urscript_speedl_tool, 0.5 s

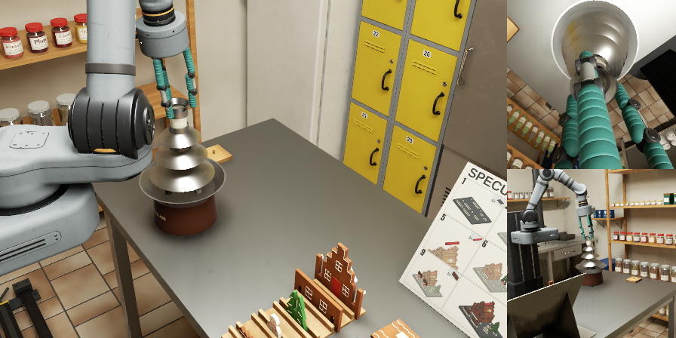R -166 543 1066, 9 99 10, 63 3 -78, 54. Base. Camera 1748, 0 56 83, 100 -1 0

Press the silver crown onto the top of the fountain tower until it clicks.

speedl(in_tool([0.000, 0.001, 0.011, 0.00, 0.00, 0.00]), a=5)
rq_move(166)
set_base([0.000, 0.000, 0.000])
